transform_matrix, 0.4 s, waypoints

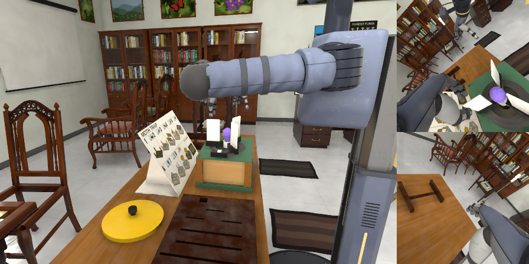R 420 -414 240, 4 3 -100, 63 -78 0, 96, tips 14 -27 114, 21 121 115, 4 122 115, -12 122 112, -28 115 94. L 481 -76 274, 0 -3 -100, -18 98 -3, 26, tips 15 -26 125, 23 -66 126, 7 -67 125, -10 -41 59, -22 -41 54. Base. Camera 167 881 501, 35 -89 -30, -93 -36 -2
right matrix: 0.780 0.625 0.037 0.420 0.624 -0.781 0.030 -0.414 0.048 -0.001 -0.999 0.240; gripper: 0.096; thumb: 0.014 -0.027 0.114; index: 0.021 0.121 0.115; middle: 0.004 0.122 0.115; ring: -0.012 0.122 0.112; little: -0.028 0.115 0.094
left matrix: -0.984 -0.177 0.003 0.481 -0.177 0.984 -0.033 -0.076 0.003 -0.033 -0.999 0.274; gripper: 0.026; thumb: 0.015 -0.026 0.125; index: 0.023 -0.066 0.126; middle: 0.007 -0.067 0.125; ring: -0.010 -0.041 0.059; little: -0.022 -0.041 0.054
base: 0.000 0.000 0.000

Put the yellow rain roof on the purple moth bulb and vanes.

right matrix: 0.780 0.625 0.037 0.420 0.624 -0.781 0.029 -0.414 0.047 0.000 -0.999 0.241; thumb: 0.016 -0.028 0.114; middle: 0.004 0.122 0.116; little: -0.028 0.118 0.091
left matrix: -0.784 -0.621 0.002 0.525 -0.621 0.784 -0.023 0.045 0.013 -0.019 -1.000 0.276; gripper: 0.046; thumb: 0.015 -0.016 0.125; index: 0.023 -0.077 0.126; middle: 0.007 -0.078 0.125; ring: -0.010 -0.041 0.065; little: -0.021 -0.040 0.059
